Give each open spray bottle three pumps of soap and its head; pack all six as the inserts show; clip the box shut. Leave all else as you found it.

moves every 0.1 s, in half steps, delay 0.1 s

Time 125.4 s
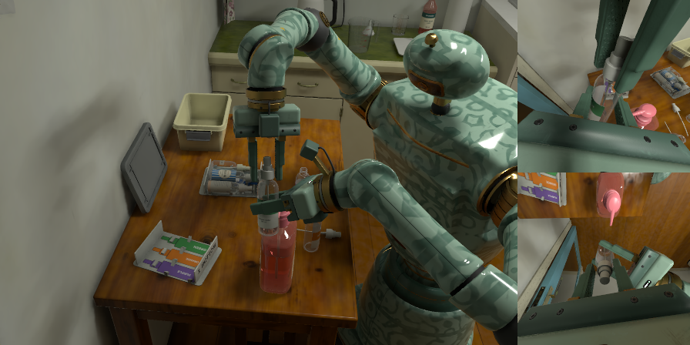C537 R507629412502595468597505523033e529591497 L503644410419549533550527583036e596639344

R502498499498386538500
R502500499498386538500
R501500502498386538500
R501498502496386540500
R501498502496386540500
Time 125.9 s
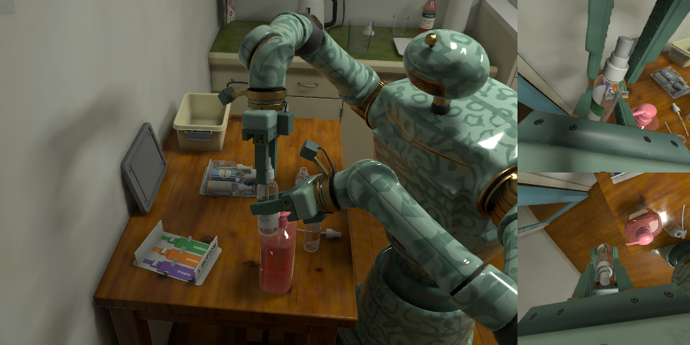C537 R507629412502595469514531594033e525595497 L503644410419549533550527583036e596639344

R501500502498386538500
R503500500499386540500
R502498499499386540500
R501498502498386538500
R501498502498384538500
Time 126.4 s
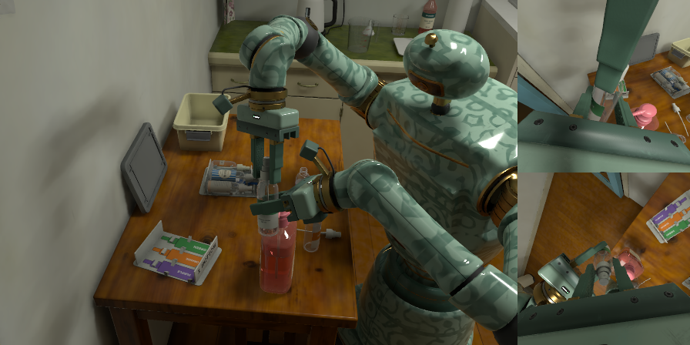C537 R507629412501595469425522563033e524596497 L503644410419549533550527583036e596639344

R501500502498386538500
R503500500498386538500
R500498500498386538500
R500498500498386538500
R501498502498386538500e500498500
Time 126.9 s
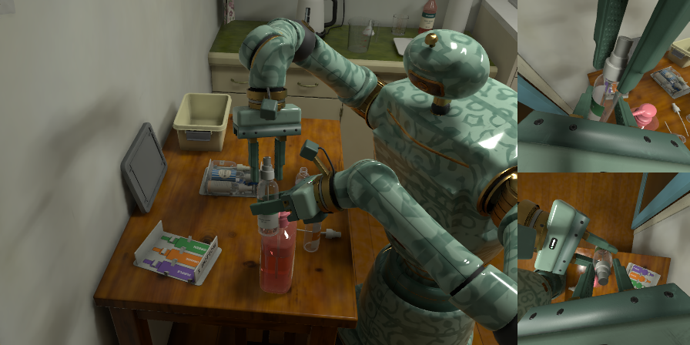C537 R507629412502595468411487456033e522598497 L503644410419549533550527583036e596639344

R503498500498386538500
R503498500498386538500
R501500502498388538500
R501500502498408531500
R501500502499434523500
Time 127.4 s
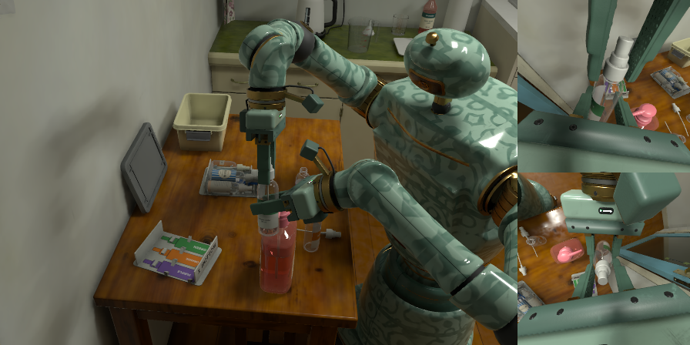C537 R507629412502595468487469406033e522598497 L503644410419549533550527583036e596639344

R503498500499464513500
R502498499501486504500
hold
hold
R501498502500522493487
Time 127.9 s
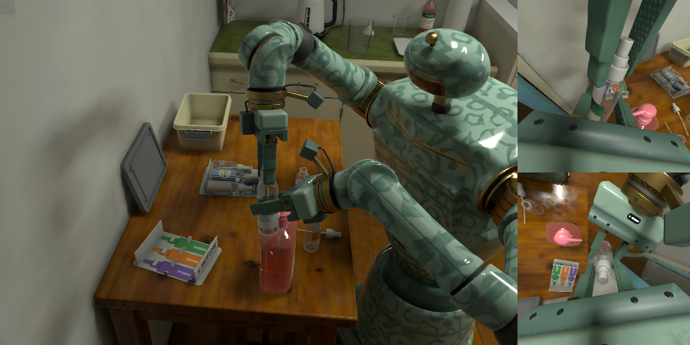C537 R507629412502595469521469407033e522599497 L503644410419549533550527583036e596639344

R501498502501548484500
R501498502501576474500
R501500502499594468500
R501500502500604466495
R500498500502608464500
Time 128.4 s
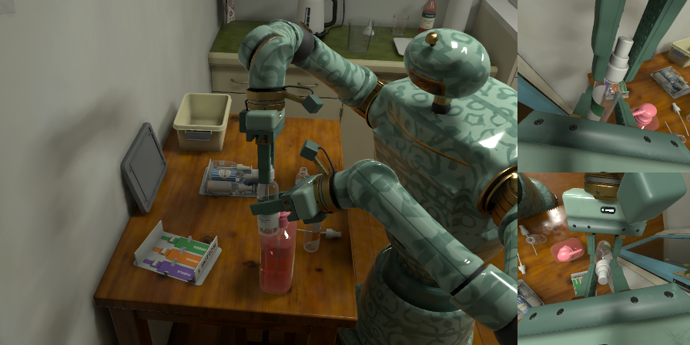C537 R507629412502595469470471409025e522599497 L503644410419549533550527582036e596638344

R502498499502608464500
R500498497500608466500e507492503
R500498500500608466500
R500498500500608466500
R499498498501608467500
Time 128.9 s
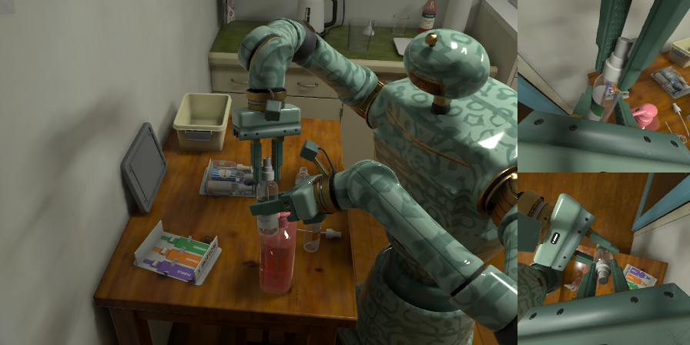C537 R507630412503595469403495477025e523597497 L503644410419549533550527582036e596639344

R499498498501608467500
R499498498501608467500
R497498500501608467500
R497498500501608467500
R497498500501608467500
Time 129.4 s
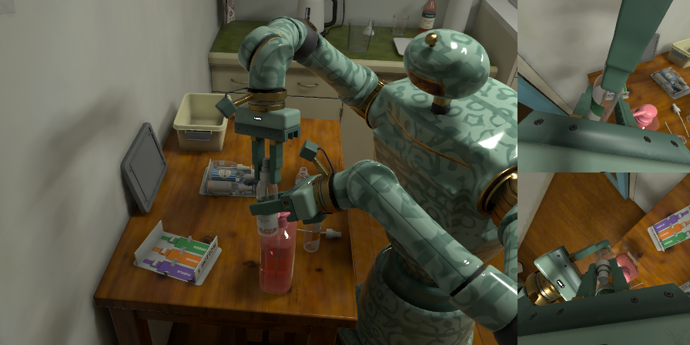C537 R507630412503595469429524566025e524596497 L502644410419549533550526583036e596639344

R497498500503610466500e511490502
R498500501503610466500
R498498501503608466500
R497498502503608466500
R497498502503608466500
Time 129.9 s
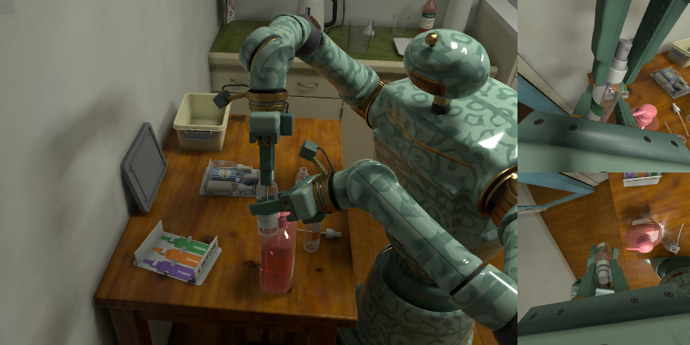C537 R508630412502595469523530592025e525595497 L502644410419550533550527583036e596639344

R498498501501608467500
R498498501500608466500
R498498501500604466500e513488501
R500498500500580473500
R499498498500556483500
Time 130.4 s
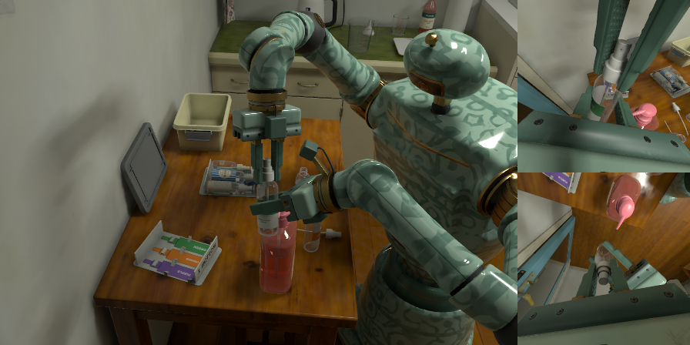C537 R507630412502595469594508532025e528592497 L503644410420550533551527582036e596639344

R501498502499476508500 L501498502500500500500
R501498502
hold
hold
hold
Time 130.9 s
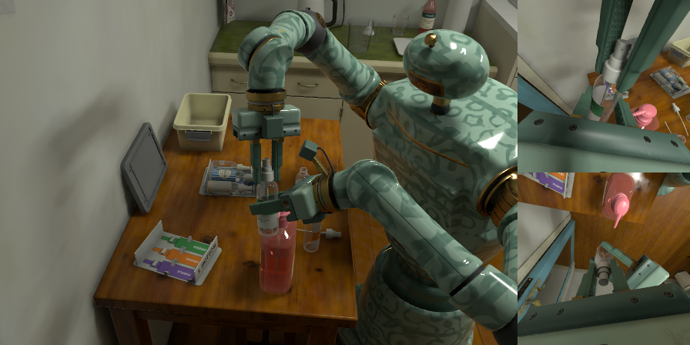C537 R507630412503595468595507530025e528592497 L502644410420549533550527582036e596639344

R503500500501498502513
hold
hold
hold
R500498500496494501500
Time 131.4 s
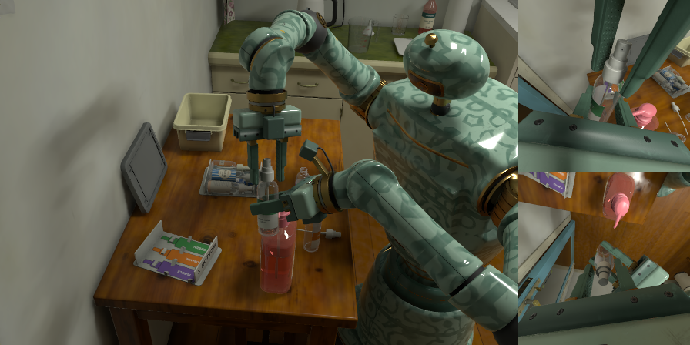C537 R507630412502595469595508530038e528592497 L503644410420550534551527582036e596639344

R500498500490482503500
R500500500478464501500
R503500498466446497500
R503500498456438490500
R504498499449440480500
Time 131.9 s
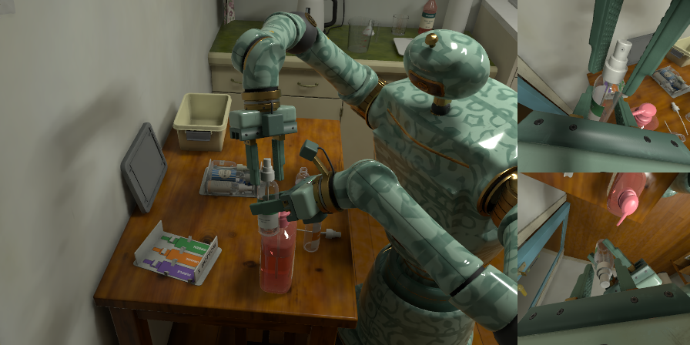C537 R508630411515588454582515555038e518599506 L503644410420550534551527582036e596639344

R504498499449448470500
R504498499450454462500
R506498498454460457500
R506496498457464454500
R507494500459468453500
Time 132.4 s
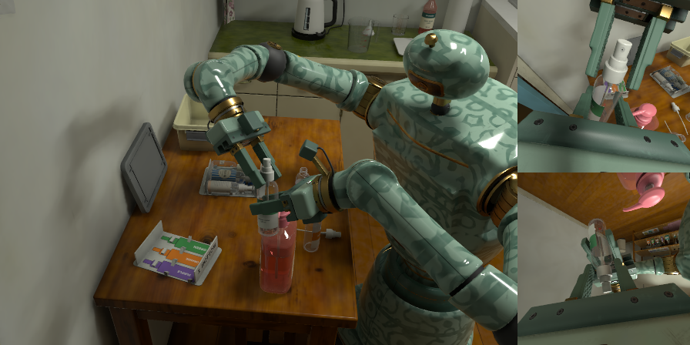C537 R509630411557555439560523577038e507618508 L503644410420550533551527582036e596639344

R506494501461470449500
R506496501463472448500
R506496501464476447500
R506494501470480455500
R506494501479486468500
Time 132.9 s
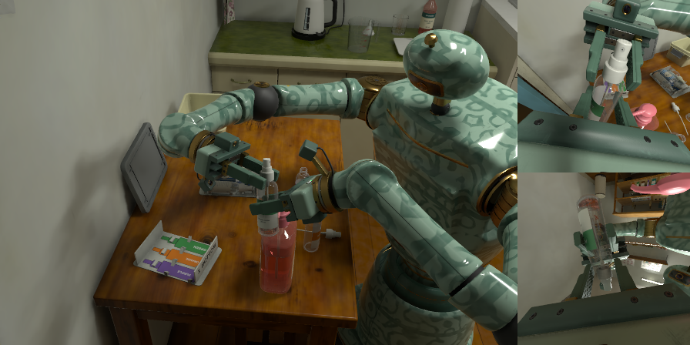C537 R509629411585502447550526582038e504639499 L502644410420550533551527582036e596639344

R504496499489492481500 L503498500
hold
hold
hold
R502496503500500500483
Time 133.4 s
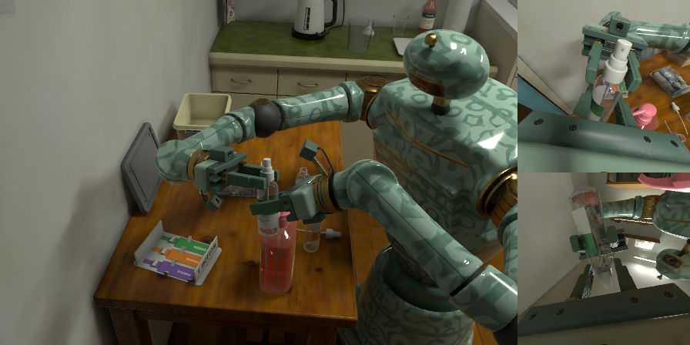C537 R509628411587483454549526583038e505646494 L503644410420550534551527582036e596639344

R501496504
hold
hold
hold
R503502500501498502495
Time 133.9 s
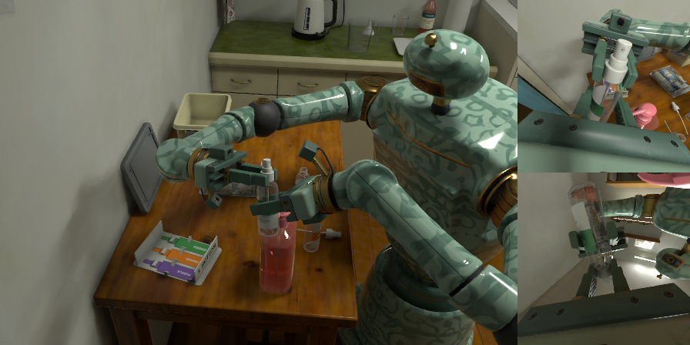C537 R509627412587482454549527583025e505645494 L503645410420550534551527582036e596639344

hold
hold
R501502502
hold
hold
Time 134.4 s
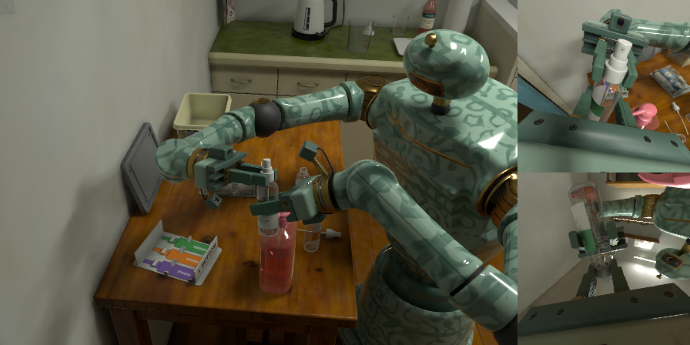C537 R509627412587482455549527583025e505645494 L503644410420550533551527582036e596639344

L503498500500500500500
hold
hold
hold
L501498502500500500529
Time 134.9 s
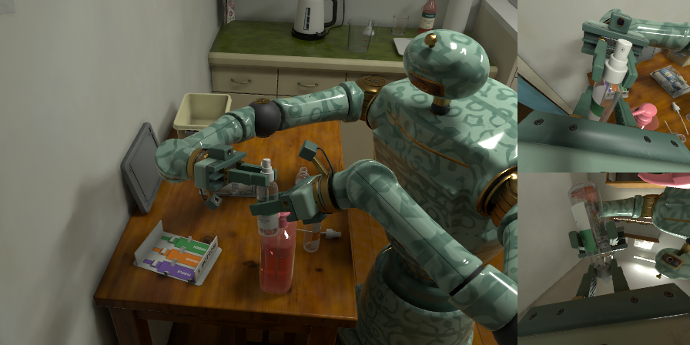C537 R509627412587482455548527583025e505645494 L503644410420550533550527582036e596639344

hold
hold
hold
hold
hold
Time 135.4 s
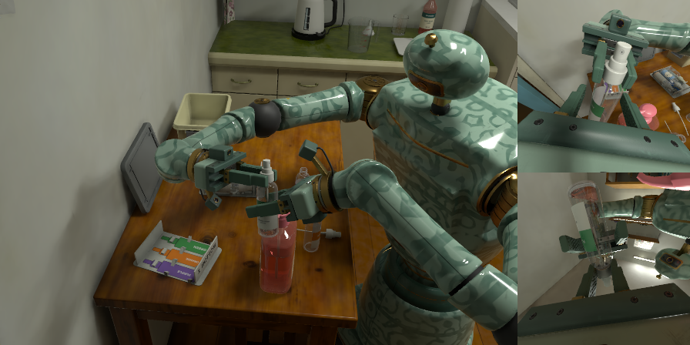C537 R509628412588483455548527583025e505645494 L502644410420550533550527582065e596639344

R497500502 L504498499
R487506507498502501500 L510494497
R477514512494502509500 L518490494500502500500
R466522517483504527500 L529488496503504500500
R464524521469506549500 L540492501504506499500
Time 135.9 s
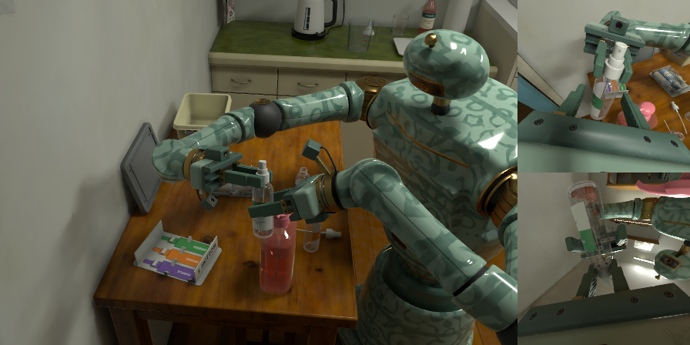C537 R506629413587484454549529582025e506645493 L504643410420550533551527582065e597638343

R467526523455506571500 L549504514506510498500
R471528525448502582500 L549516527509514499500
R474534526451494579500e521468468 L543528533509516499500
R473538524458490572500e513478481 L537534538509516499500
R470542524460486571500e501484504 L536540540510514497500
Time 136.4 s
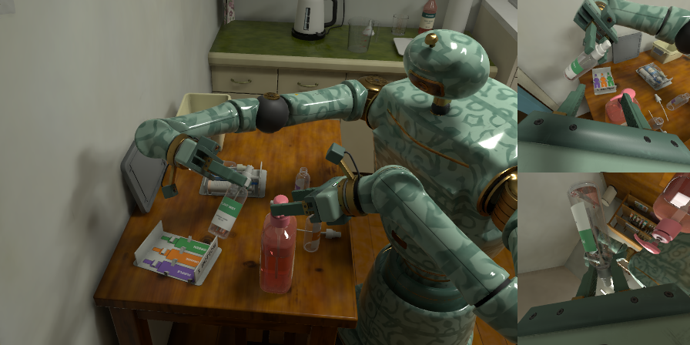C537 R496638419585521451513581557025e511636484 L516647415425548545560521577065e605644340

R461556535458478575500e491488521 L539546544510514497500
R451566542457472580500e481488543 L540552545510516497500
R444578545457462587500e477490554 L541558547512518499500
R437588553458452592500 L543562550512516499500
R432594556464444590500 L544566547510516497500
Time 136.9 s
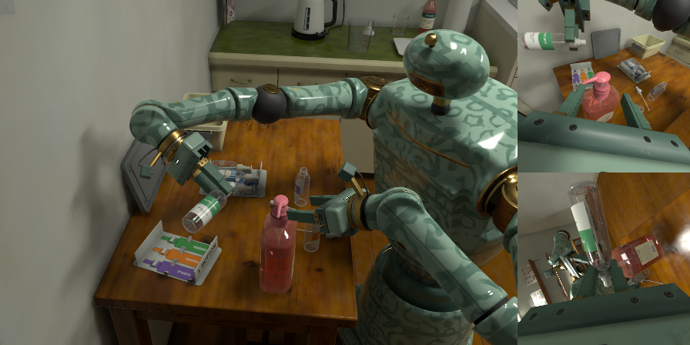C537 R486653427571554454450584522025e507634492 L525658425432544558569513571065e607652339

R427594560470438588500 L541568544510516497500
R425594561477430585500 L539572541509516499500
R424594562484426580500 L538574539509514499500e515546507
R424590562492420577500 L537576538510514497500e515544507
R425584564499418574500 L533574536510514497500e516542508
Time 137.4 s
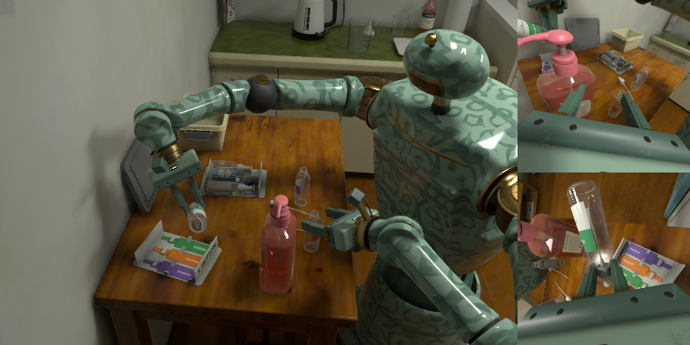C537 R467678442537587468411523460025e502635506 L536677436441539571578506562065e611665340

R428572561507416569500 L528568529508512497500
R434560555511422561500 L524556523506510498500
R450544541511440543500 L516542516504508499500
R469526525510460527500 L510526510
R487510512505480514500 L506510505500502500500
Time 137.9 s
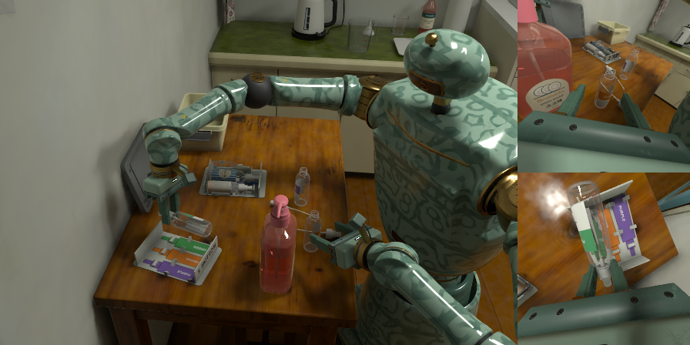C537 R449697457500599485457486411025e501638516 L543693443449535579584500554065e614674343

hold
L502500499
hold
hold
hold
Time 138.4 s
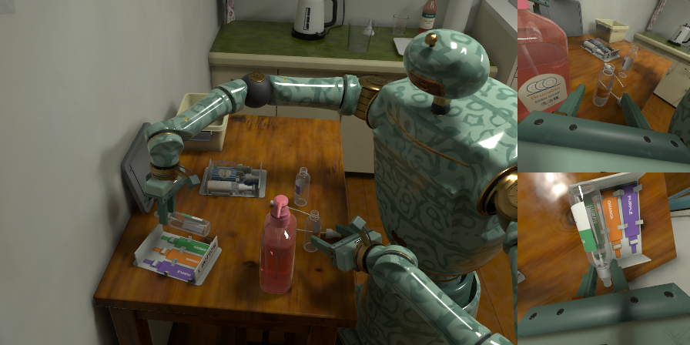C537 R447698458495599487466486407025e501638517 L543694444450534580585500553065e615675343

R500498500
hold
hold
hold
hold
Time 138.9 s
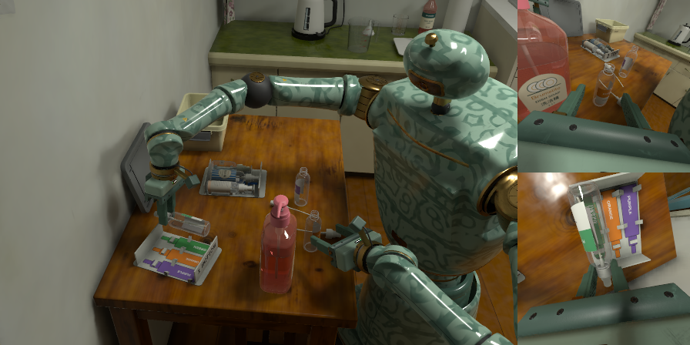C537 R447698458495599487466486407025e501638517 L543694444450535580585500553065e615675343

hold
hold
hold
hold
R500506500 L499502506
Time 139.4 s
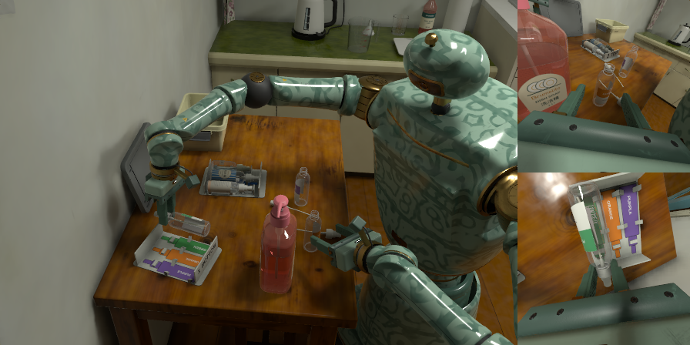C537 R447698458495599487466486407025e501638517 L543694444450535580585500553065e615675343

R499516498 L495506513
R500532497 L489512525
R499542496 L483520534
R499548498 L478526541
R500546500 L475528545
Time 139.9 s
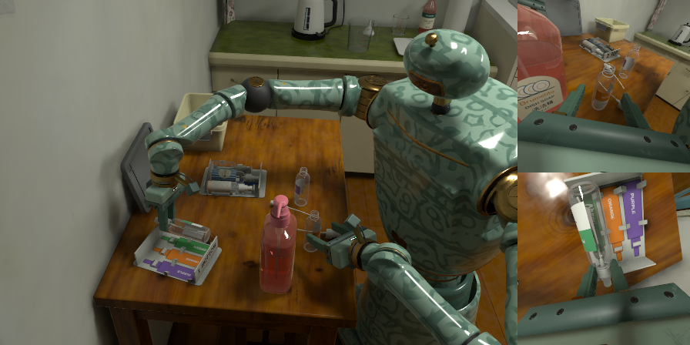C537 R447706457495599487466486407025e500643515 L540698450450535580585500553065e608682348

R501542502 L478526538
R501544502 L481522528
R502546503 L484516516
R504540502 L490508510
R504534502
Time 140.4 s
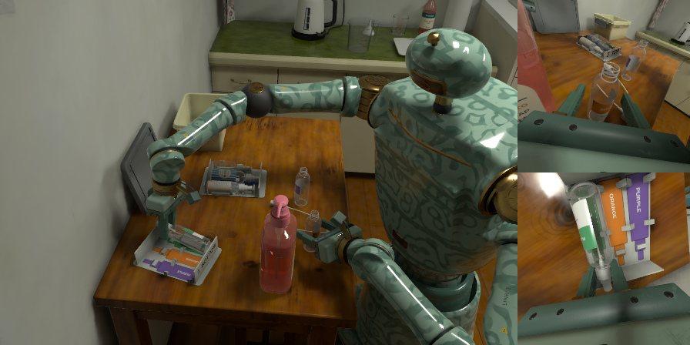C537 R446710457493599486466485407025e500645515 L536703457450534580585500553065e604688354

hold
hold
hold
hold
L493500497
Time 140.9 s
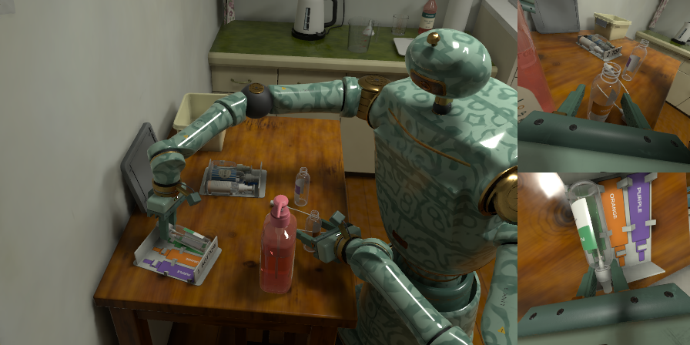C537 R446710457494599486466485407024e500646515 L536703458450534580585500553065e603689354

L492502499
hold
hold
hold
R501514502
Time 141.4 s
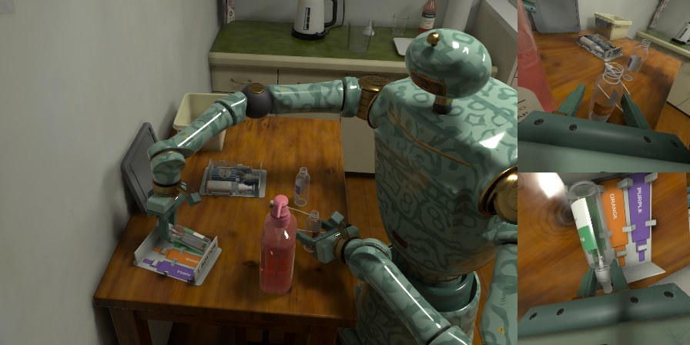C537 R447710457494599486466485407024e500646515 L535704458450534580585500553065e603689354

R501502502 L497500500
R506500501
R509500499
R509500499
hold
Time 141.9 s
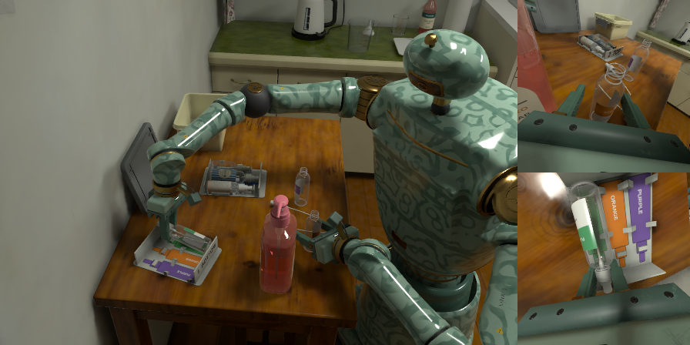C537 R447710457495599487466486407024e500645516 L535704458450535580585500553065e603689354

R503498500
hold
hold
hold
hold
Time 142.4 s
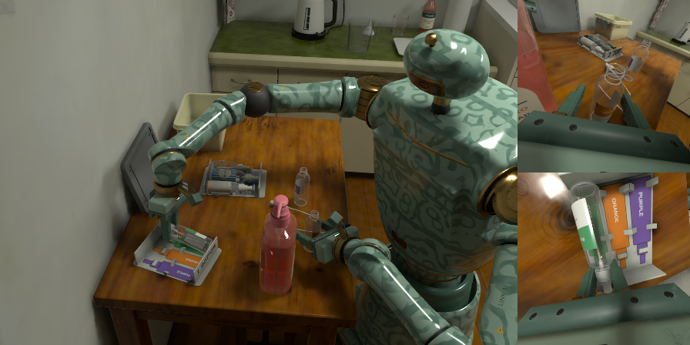C537 R448710457495599487466486407024e500645516 L535704458450535580585500553065e603689354

R501502502
R500508500
R500510500
R500514500
R501514502
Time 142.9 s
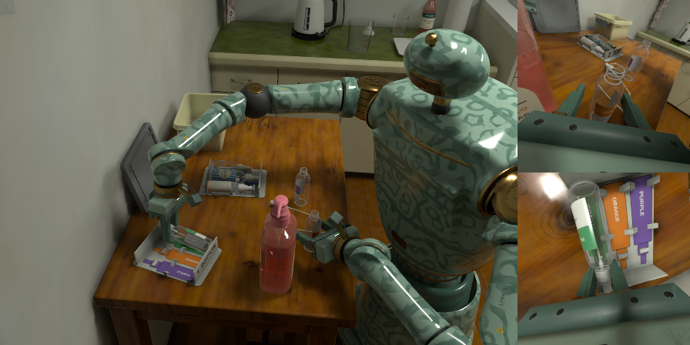C537 R448711457495599487466486407024e500646516 L535704458450535580585500553065e603689354

R501512502
R500510500
R500508500
R502508499
R500508500
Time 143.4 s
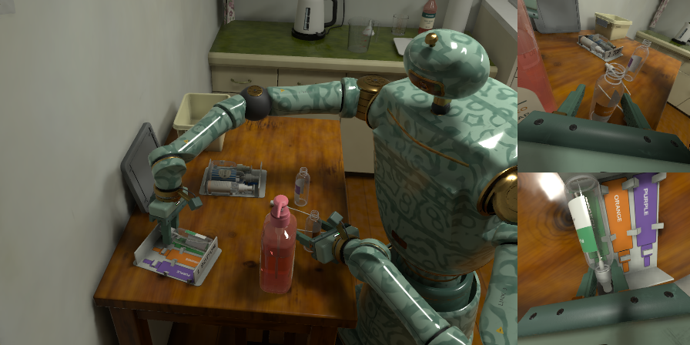C537 R448714457496599487466486407024e500647515 L535704458450535580585500553065e603689354

R500506500
R500508500
hold
hold
hold
